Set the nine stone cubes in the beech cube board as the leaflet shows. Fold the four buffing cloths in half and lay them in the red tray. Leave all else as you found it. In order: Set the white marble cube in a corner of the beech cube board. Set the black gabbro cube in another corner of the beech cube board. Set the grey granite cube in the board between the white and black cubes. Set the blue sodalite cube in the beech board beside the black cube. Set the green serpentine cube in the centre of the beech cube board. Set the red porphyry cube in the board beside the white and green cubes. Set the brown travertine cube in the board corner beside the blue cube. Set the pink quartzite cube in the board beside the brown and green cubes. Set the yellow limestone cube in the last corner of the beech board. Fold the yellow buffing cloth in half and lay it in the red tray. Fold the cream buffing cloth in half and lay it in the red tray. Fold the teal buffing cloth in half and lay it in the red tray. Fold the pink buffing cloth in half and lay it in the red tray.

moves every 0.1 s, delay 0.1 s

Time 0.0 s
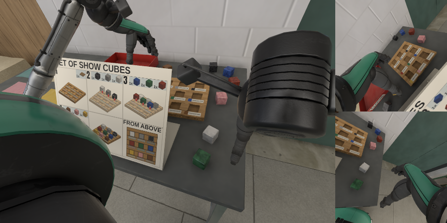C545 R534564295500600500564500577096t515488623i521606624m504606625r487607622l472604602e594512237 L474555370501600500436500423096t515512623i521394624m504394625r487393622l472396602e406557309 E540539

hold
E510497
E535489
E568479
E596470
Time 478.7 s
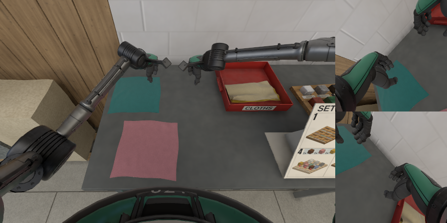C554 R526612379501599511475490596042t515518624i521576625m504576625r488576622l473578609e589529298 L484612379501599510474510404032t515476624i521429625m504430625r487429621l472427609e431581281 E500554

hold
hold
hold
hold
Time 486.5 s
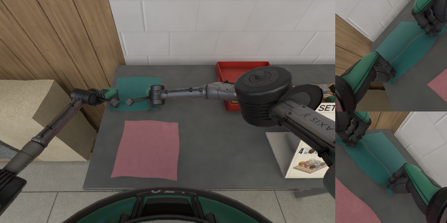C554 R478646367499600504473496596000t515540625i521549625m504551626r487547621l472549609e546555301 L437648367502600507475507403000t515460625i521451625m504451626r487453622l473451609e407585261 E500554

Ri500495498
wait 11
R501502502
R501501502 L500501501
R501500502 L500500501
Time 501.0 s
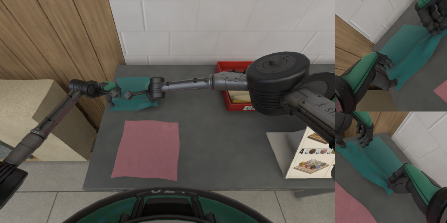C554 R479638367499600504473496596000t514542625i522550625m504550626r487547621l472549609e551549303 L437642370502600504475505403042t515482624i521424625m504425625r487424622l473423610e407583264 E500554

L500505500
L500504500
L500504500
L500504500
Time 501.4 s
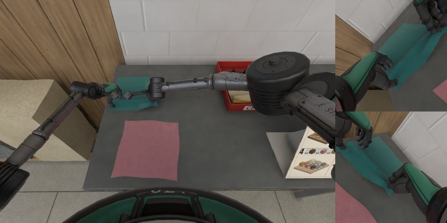C554 R479638367499600504473496596000t514542625i522550625m504550626r487547621l472549609e551549303 L438644370502600504475505403042t515482624i521424625m504425625r487424622l473423610e408583264 E500554

L500504500
L500504500
L500504499
L500504500
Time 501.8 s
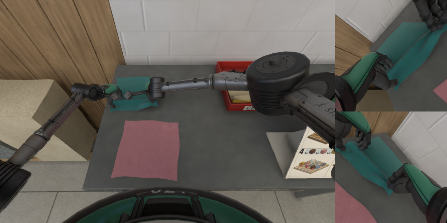C554 R479638367499600504473496596000t514542625i522550625m504550626r487547621l472549609e551549303 L437646370502600504475505403042t515482624i521424625m504425625r487424622l473423610e409584264 E500554

L500504500
L501503500
hold
L500502499
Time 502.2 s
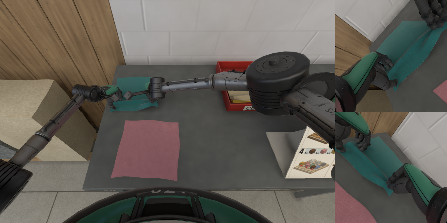C554 R479638367499600504473496596000t514542625i522550625m504550626r487547621l472549609e551549303 L437647370502600504475505403042t514482624i521424625m504425625r487424622l473423610e409584265 E500554

Lt501499500
hold
Lt502500500
Lt501495500i500504500m500505500r500505500l500503500
Lt501490500i500510500m500510500r500510500l500508500
Lt501488500i500511500m500512500r500512500l500511500
R500500500 L500503500t501500500i500511500m500508500r500506500l500511500
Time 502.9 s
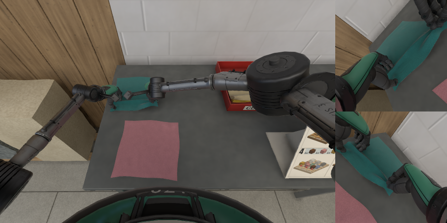C554 R479638367499600504473496596000t514542625i522550625m504550626r487547621l472549609e551549303 L437647370502600504475504403033t514479625i521430625m504432626r487431622l472428610e409584265 E500554

Lt501494499i500502500m500501500r500505500l500506500
Lt501489498i499503499m500502499r500505500l500505500
Lt501486498i499502499
hold
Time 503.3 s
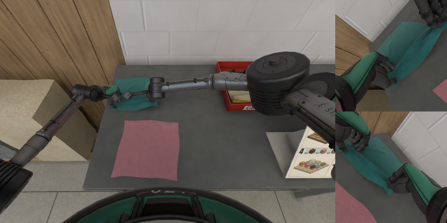C554 R479638367499600504473496596000t514542625i522550625m504550626r487547621l472549609e551549303 L437647370502600504475504403022t515475624i521437625m504437625r487439622l472437610e409584265 E500554

Lt501491498i500503500m500502500r500502500l500502500
Lt501493498i500503499m500503499r500502500
Lm500503500l500502500
Li500503499r500502500
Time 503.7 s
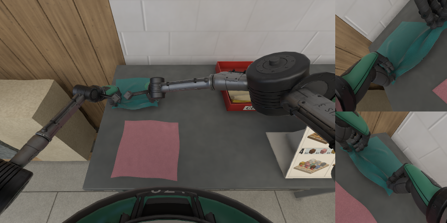C554 R479638367499600504473496596000t514542625i522550625m504550626r487547621l472549609e551549303 L437648370502600504475505403009t516464623i520440625m504439625r487442622l472440610e409584265 E500554

Lt500498500i500502500
Lm500501500l500501500
Lt500498500i500502500r500501500
Li500503500m500502500r500502500l500502500
Lt500498500
Li500504499m500502500l501502500
L500501499t500500501i500503499r500502500l501502500
Lt499502501i500502500
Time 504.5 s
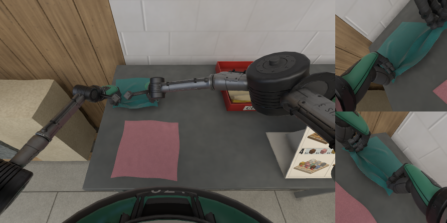C554 R479638367499600504473496596000t514542625i522550625m504550626r487547621l472549609e551549303 L437648370502600505475505403002t516460622i520442625m504443625r487445622l472443610e409584265 E500554

Lt499503501l500502500
Lr500501500
Lt500503501r500501500
hold
Lt500499500i500502500m500501500
Lt500495499i500504499m500502500
Lr500501500l500501500
Lt500495499i500504499m500503500
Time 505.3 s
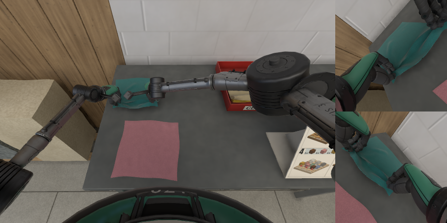C554 R479638367499600504473496596000t514542625i522550625m504550626r487547621l472549609e551549303 L437648370502600505475505403002t515461623i520443625m504444625r487448622l473446610e409584265 E500554

Li500504499m500503499r500502500l500502500
hold
Lt500496499i500504499m500503499
hold
Lr500501500l500501500
Lm500504499
Lt500495499i500504499
hold
Lt500495498i500505499r500501500l500501500
Lt500494498m500504499
Li500505498
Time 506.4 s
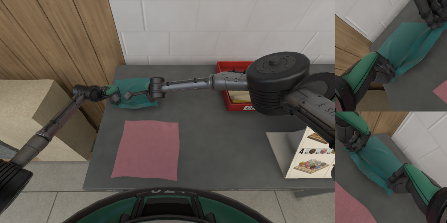C554 R479638367499600504473496596000t514542625i522550625m504550626r487547621l472549609e551549303 L438647370502600505475505403000t515459624i521446626m504445626r487451622l472449610e409584265 E500554

Lr500501500
Lm500504498l500501499
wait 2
L499501499
L499500499
L499499499
L500498500
L500497500m501504499
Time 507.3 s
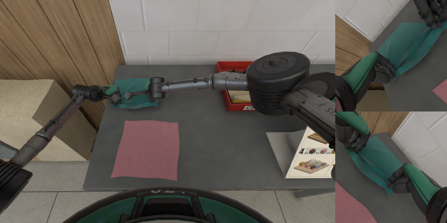C554 R479638367499600504473496596000t514542625i522550625m504550626r487547621l472549609e551549303 L437647370502600504475505403000t515459624i521446625m503446625r487452622l472451609e409584264 E500554

L500496500
L500495500
L500493500
L500491500
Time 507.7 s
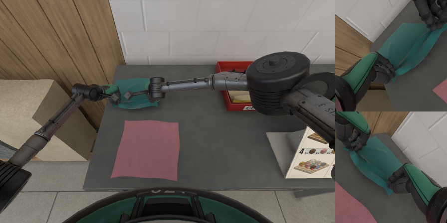C554 R479638367499600504473496596000t514542625i522550625m504550626r487547621l472549609e551549303 L437646370502600504475505403000t515459624i521446625m504449625r487452622l472451609e409584264 E500554

L500490500
L500489500
L500489500
L500490500
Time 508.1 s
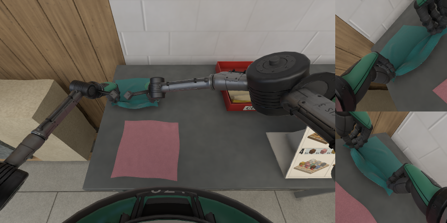C554 R479638367499600504473496596000t514542625i522550625m504550626r487547621l472549609e551549303 L437642370502600504475505403000t515459624i521446625m504449625r487452622l472451609e408583264 E500554

L500491500
L500493500
L500495500
L500497500
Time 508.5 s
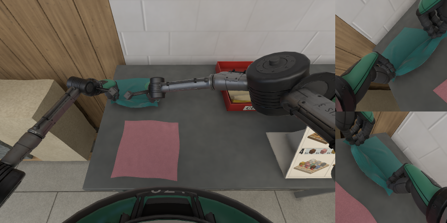C554 R479638367499600504473496596000t514542625i522550625m504550626r487547621l472549609e551549303 L437638370502600504475505403000t515459624i521446625m504449625r487452622l472451609e406582264 E500554

hold
hold
R500492501 L500492498501500501500
R500483502501500500500 L500484497
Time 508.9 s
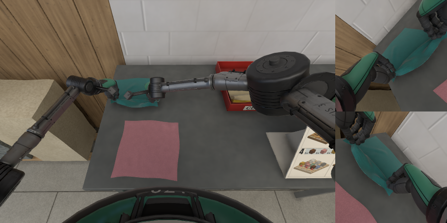C554 R479638367499600504473496596000t514542625i522550625m504550626r487547621l472549609e551549303 L437638370502600504475505403000t515459624i521446625m504449625r487452622l472451609e406582264 E500554

R500476503 L500477496501500501500
R500472503502500499500 L500472495502500501500
R500470502503500499500e507481504 L500469497503500501500
R500469501504500500500e508480504 L500469499503500501500
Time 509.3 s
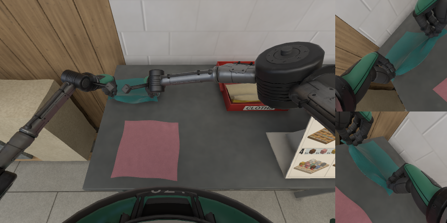C554 R479628368499600506473494596000t514542625i522550625m504550626r487547621l472549609e554545304 L437628368500600507475507403000t515459624i521446625m504449625r487452622l472451609e403581262 E500554

R500469500504500500500 L500469499503500500500
R501470499503500500500 L500470499504500500500
R500470499503500500500 L500470499504500500500
R500470499504500500500 L500470499504500500500e491492500
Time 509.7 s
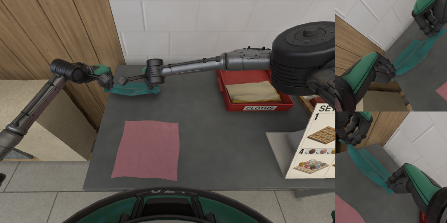C554 R479617369500599511473489596000t514542625i522550625m504550626r487547621l472549609e558537306 L437617368500599511475511404000t515459624i521446625m504449625r487452622l472451609e400579261 E500554

R500469500504500500500 L500469499504500500500
R500469500504500500500e505481501 L500469500504500500500
R500469500504500500500 L501468500504500500500
R501468500505500500500 L502467500505500500500
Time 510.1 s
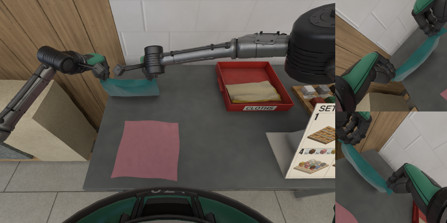C554 R479603369500599517473483595000t514542625i522550625m504550626r487547621l472549609e561530306 L437604368499598518475517405000t515459624i521446625m504449625r487452622l472451609e396576261 E500554

R502468500505500500500 L502467500505500500500
R503468500505500500500 L503469500505500500500
R503471500504500500500e507484498 L504471500504500500500
R505473501504501500500e507485498 L505474501504500500500
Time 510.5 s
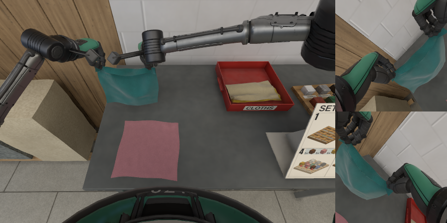C554 R479589369499597524473476593000t514542625i522550625m504550626r487547621l472549609e565523306 L438589368499597525475524406000t515459624i521446625m504448625r487452622l472451609e395574262 E500554

R509476502504501500500e510488497 L509476502504500500500
R515480502503500500500e515491496 L516479503503501500500
R524480504503500500500e521490494 L524480504503501500500
R530485504502500500500e525491492 L529485504503500500500
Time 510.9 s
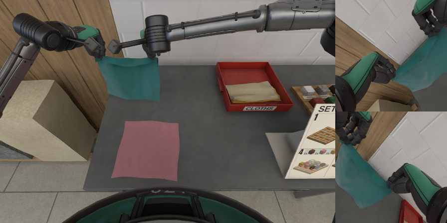C554 R484577370500595531474470592000t514542625i522550625m504550626r487547621l472549609e570518304 L442577370500595531475530408000t515459624i521446625m504448625r487452622l472451609e396572266 E500554

R530489503502500500500 L530488504503500500500
R529494502 L529493504
R528497502 L528497503
R528497502 L528498502
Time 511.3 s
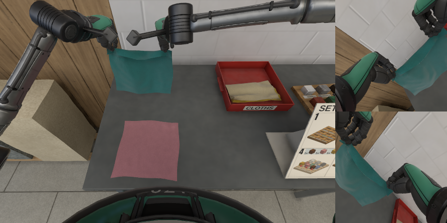C554 R496572371500594534474467591000t514542625i522550625m504550626r487547621l472549609e581515300 L455572371500594534474533409000t515459624i521446625m504448625r487452622l472451609e402573273 E500554

R529498501e521497489 L529498502
R531499501 L530499501
R531499501 L531499501
R531499500499501500500 L531499500
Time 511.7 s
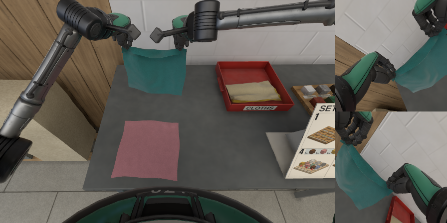C554 R509571372500594534474467591000t514542625i522550625m504550626r487547621l472549609e591514295 L468571372500594534474533409000t515459624i521446625m504448625r487452622l472451609e411575278 E500554

R525499500 L525499500
R517500500 L517500500
R507500500 L508499500
hold
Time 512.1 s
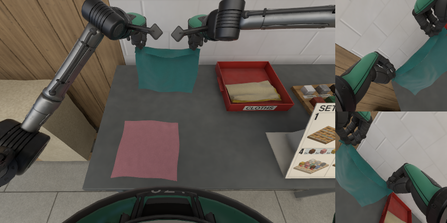C554 R520571372500594534475467591000t514542625i522550625m504550626r487547621l472549609e598515290 L478571372499594534474533409000t515459624i521446625m504448625r487452622l472451609e418575283 E500554

hold
hold
hold
hold
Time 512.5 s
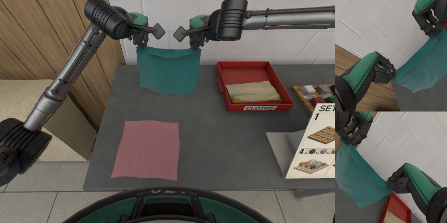C554 R521571372500594534474467591000t514542625i522550625m504550626r487547621l472549609e599515290 L479571372500594534474533409000t515459624i521446625m504448625r487452622l472451609e418575283 E500554

hold
L500500500
R500500499
hold
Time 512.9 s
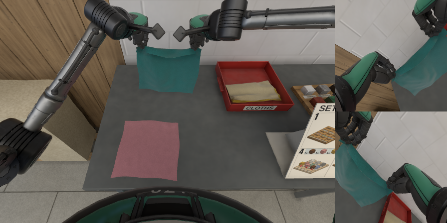C554 R521571372500594534475467591000t514542625i522550625m504550626r487547621l472549609e599515290 L479571372500594534474533409000t515459624i521446625m504448625r487452622l472451609e418575283 E500554

hold
hold
hold
R500499500
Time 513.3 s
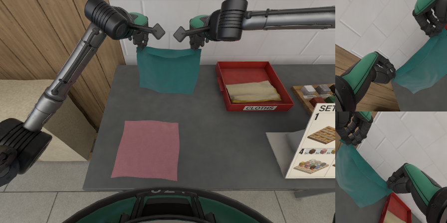C554 R521571372500594534474467591000t514542625i522550625m504550626r487547621l472549609e599515290 L479571372500594534474533409000t515459624i521446625m504448625r487452622l472451609e418575283 E500554

hold
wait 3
B500499500
B500496500
B500490500
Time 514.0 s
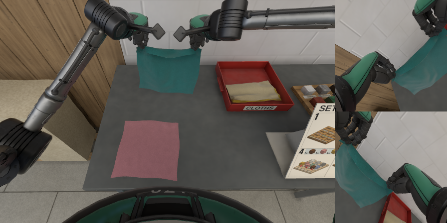C554 R521571372500594534475467591000t514542625i522550625m504550626r487547621l472549609e599515290 L479571372500594534474533409000t515459624i521446625m504448625r487452622l472451609e418575283 E500554

B500482500
B501475500
B501469501
B501464501
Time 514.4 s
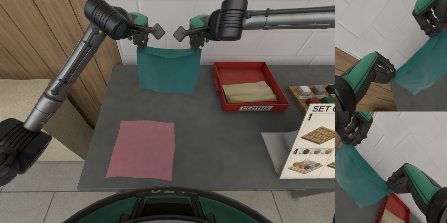C554 R521571372501594534474468591000t514542625i522550625m504550626r487547621l472549609e602515290 L479571372500594534474533409000t515459624i521446625m504448625r487452622l472451609e421575283 E500554

B500459501
B500454500
B501450500
B501446501
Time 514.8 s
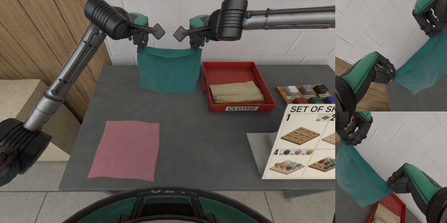C554 R521571372500594534474468591000t514542625i522550625m504550626r487547621l472549609e602515290 L479571372500594534474533409000t515459624i521446625m504448625r487452622l472451609e421575283 E500554

B501444501
B501442501
B501441501
B501441501
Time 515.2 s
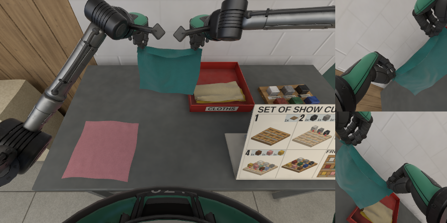C554 R521571372500594534475467591000t514542625i522550625m504550626r487547621l472549609e602515290 L479571372500594534474533409000t515459624i521446625m504448625r487452622l472451609e421575283 E500554

B501442501
B501443501
B501445500
B501449500
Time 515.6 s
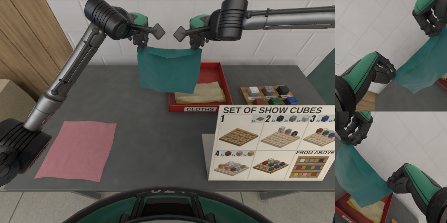C554 R521571372500594534475467591000t514542625i522550625m504550626r487547621l472549609e599515290 L479571372500594534474533409000t515459624i521446625m504448625r487452622l472451609e418575283 E500554

B501453501
B501457501
B500462500
B500468500
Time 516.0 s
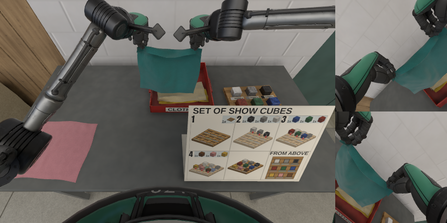C554 R521571372500594534475467591000t514542625i522550625m504550626r487547621l472549609e599515290 L479571372499594534474533409000t515459624i521446625m504448625r487452622l472451609e418575283 E500554

B500474501
B501481501
B500488500
B500494500
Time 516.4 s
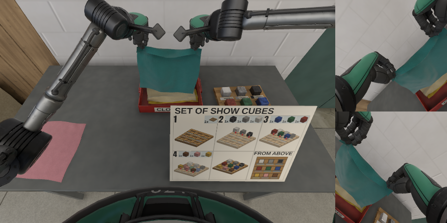C554 R521571372500594534475467591000t514542625i522550625m504550626r487547621l472549609e598515290 L479571372499594534474533409000t515459624i521446625m504448625r487452622l472451609e417575283 E500554

hold
hold
hold
hold
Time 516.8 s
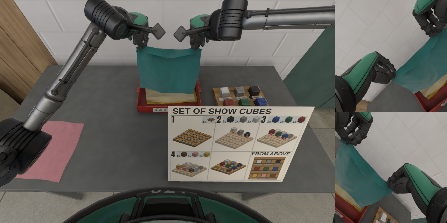C554 R521571372500594534474467591000t514542625i522550625m504550626r487547621l472549609e599515290 L479571372500594534474533409000t515459624i521446625m504448625r487452622l472451609e418575283 E500554

hold
hold
hold
hold
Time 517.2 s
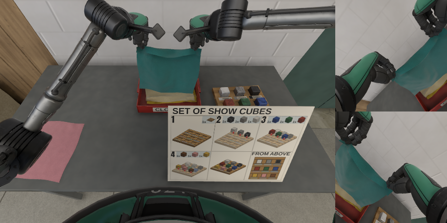C554 R521571372500594534475467591000t514542625i522550625m504550626r487547621l472549609e599515290 L479571372500594534474533409000t515459624i521446625m504448625r487452622l472451609e418575283 E500554

hold
hold
hold
hold
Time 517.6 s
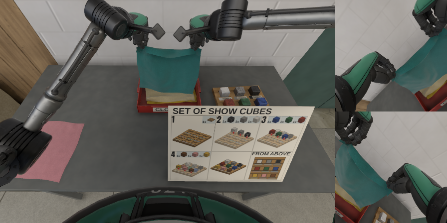C554 R521571372500594534474467591000t514542625i522550625m504550626r487547621l472549609e599515290 L479571372500594534474533409000t515459624i521446625m504448625r487452622l472451609e418575283 E500554

R500503500 L500504500
R500507501499500500500 L500509501499500500500
R500510501 L500513502
R500512502499500500500 L500516502498500500500
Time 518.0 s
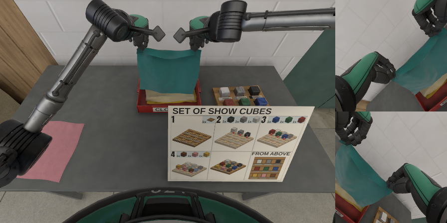C554 R521572373500594533475468591000t514542625i522550625m504550626r487547621l472549609e599516290 L479573373500594534474533409000t515459624i521446625m504448625r487452622l472451609e418576282 E500554

R500513502499500500500 L500517502
R501513502499500500500 L501516502499501500500
R501510501499500500500 L500513501499500500500
R500506500 L500509500499500500500
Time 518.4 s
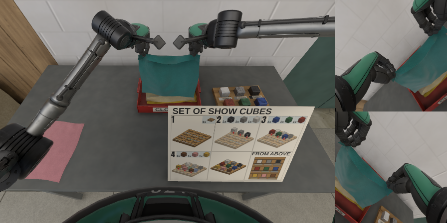C554 R521577373500595532474469592000t514542625i522550625m504550626r487547621l472549609e598519291 L479579373500595532474531408000t515459624i521446625m504448625r487452622l472451609e418577280 E500554

R500503500 L500504500
L500501500
hold
hold
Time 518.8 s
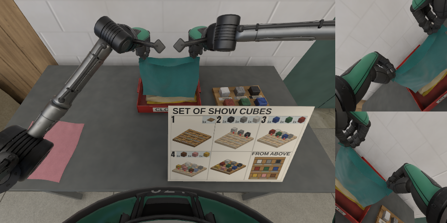C554 R521580374500595531474470592000t514542625i522550625m504550626r487547621l472549609e598520292 L479583374500595531474530408000t515459624i521446625m504448625r487452622l472451609e419578280 E500554

hold
hold
R499499500
hold
hold
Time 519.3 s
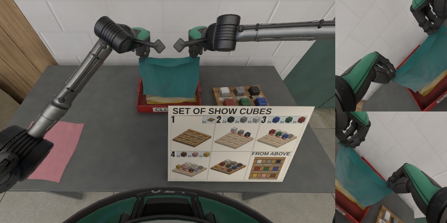C554 R521580374500595531474470592000t514542625i522550625m504550626r487547621l472549609e598520292 L479583374500595531474530408000t515459624i521446625m504448625r487452622l472451609e418578280 E500554

hold
hold
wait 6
R500506501 L500506500
R501512503 L500512502
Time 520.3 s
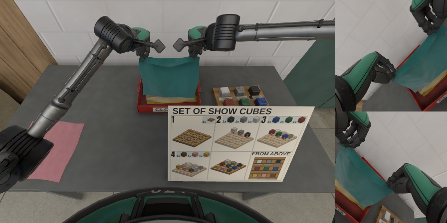C554 R521580374500595531474470592000t514542625i522550625m504550626r487547621l472549609e598520292 L479583374500595531474530408000t515459624i521446625m504448625r487452622l472451609e418578280 E500554

R501516507e496505503 L500516506500500499500
R501517511e492506506 L500517510
R500516516e490505507 L500516515
R500514519e490507507 L500514518
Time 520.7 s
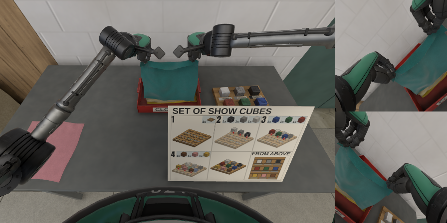C554 R521587378500595531475470592000t514542625i522550625m504550626r487547621l472549609e596522293 L479590377501595531474530408000t515459624i521446625m504448625r487452622l472451609e419579279 E500554

R500512520500500500500 L500511520
R501515519 L500514519
R501512519 L500512519
R500514517501500500500 L500514517
